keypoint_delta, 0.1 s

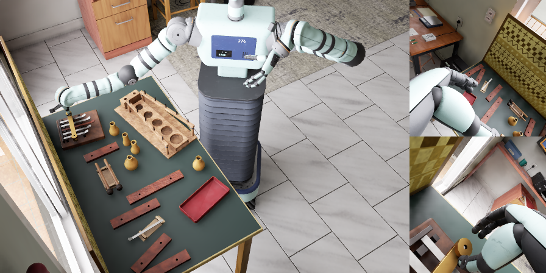R -669 1452 1327, 0 100 0, -47 0 88, 39, tips 13 14 104, 18 65 105, 4 67 105. L 132 950 1045, -83 49 25, 4 -40 91, 81, tips 13 10 103, 18 -89 104, 3 -89 105. Base. Camera 1535, -1 78 62, 100 1 0

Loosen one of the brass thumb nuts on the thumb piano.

R500513500493500511506500487t500502500i500498500m500499500 L501500500499500500499500500 B500500500
